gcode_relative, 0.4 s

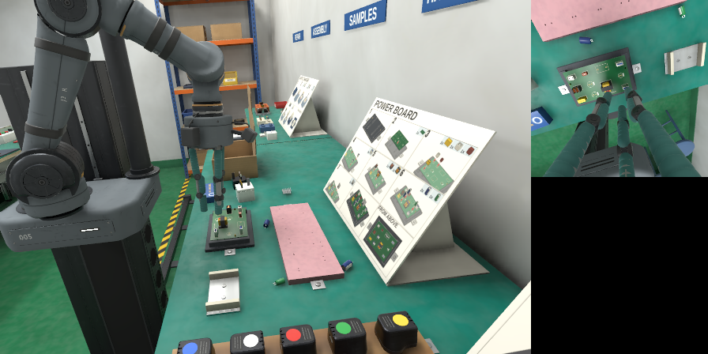R 127 368 88, 10 -6 -99, 88 46 6, 30. Base. Camera 775 440 396, -93 7 -36, 10 99 -7

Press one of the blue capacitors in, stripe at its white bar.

G91 G1 X-5.2 Y22.0 Z-4.7 A1.6 B-0.1 C29.8 S41.8
